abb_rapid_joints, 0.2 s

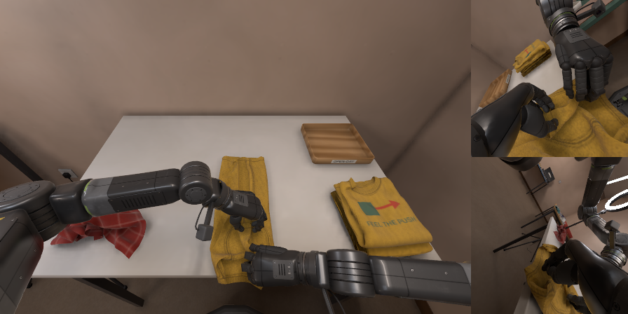R joints 48 60 -91 138 29 -22 -10, 257 -43 800, 38 34 -86, -14 94 31, 0, tips 16 55 120, 23 50 125, 7 48 125, -12 47 122, -28 49 109. L joints 68 32 -85 112 75 -50 -9, 352 -35 819, -3 -7 -100, -7 100 -7, 21, tips 15 -29 124, 21 -65 125, 4 -65 125, -13 -64 122, -27 -68 109. Torso joints 258. Base. Head 0 42. Camera 110 -1 1348, 69 0 -72, 0 -100 0
T_ROB_R: MoveAbsJ [48.3,60.1,-91.0,137.9,28.8,-22.1,-10.1], vmax, fine, tool0;
T_ROB_R: g_MoveTo 0.0;
T_ROB_R: Set_thumb [16.0,54.5,120.1];
T_ROB_R: Set_index [23.0,49.9,125.1];
T_ROB_R: Set_middle [6.5,48.4,124.7];
T_ROB_R: Set_ring [-12.4,46.7,121.9];
T_ROB_R: Set_little [-27.5,48.8,108.8];
T_ROB_L: MoveAbsJ [68.3,31.7,-84.7,112.1,74.8,-49.8,-9.0], vmax, fine, tool0;
T_ROB_L: g_MoveTo 20.8;
T_ROB_L: Set_thumb [14.9,-28.8,124.4];
T_ROB_L: Set_index [21.4,-64.6,125.5];
T_ROB_L: Set_middle [3.9,-64.7,125.5];
T_ROB_L: Set_ring [-13.0,-63.8,122.1];
T_ROB_L: Set_little [-27.5,-67.6,109.2];
Set_torso [258.0];
Set_base [0.0,0.0,0.0];
Set_head [0.0,41.9];

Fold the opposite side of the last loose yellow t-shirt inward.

T_ROB_R: MoveAbsJ [56.7,60.7,-94.6,139.5,38.9,-23.4,-12.1], vmax, fine, tool0;
T_ROB_R: Set_thumb [20.6,81.0,102.5];
T_ROB_R: Set_index [19.0,28.7,114.3];
T_ROB_R: Set_middle [4.7,37.9,119.0];
T_ROB_R: Set_little [-27.5,48.7,108.8];
T_ROB_L: g_MoveTo 13.6;
T_ROB_L: Set_thumb [14.9,-32.8,124.4];
T_ROB_L: Set_index [21.4,-59.5,125.5];
T_ROB_L: Set_middle [3.9,-59.7,125.5];
T_ROB_L: Set_ring [-13.0,-57.8,121.1];
T_ROB_L: Set_little [-27.5,-62.6,109.2];
Set_base [0.0,0.1,0.0];
Set_head [-0.2,41.9];
